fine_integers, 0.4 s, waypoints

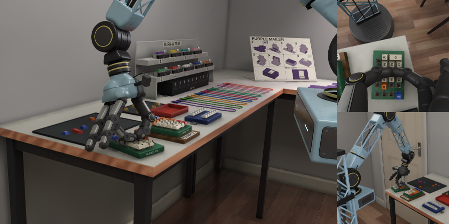R 575 0 30, -33 20 -92, 52 85 0, 0, tips 0 -12 158, 30 120 161, 0 8 160, -30 122 160. Camera 286 900 340, 21 -95 -24, -97 -23 4
57479,-6,3007,-7439,-26587,-1451,0,0,-1200,15802,3034,11994,16078,0,755,16013,-3034,12163,15965

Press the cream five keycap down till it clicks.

57511,-2,1861,-7429,-26598,-1452,0,0,-740,15489,3034,10916,16893,0,-66,15557,-3034,10910,16865
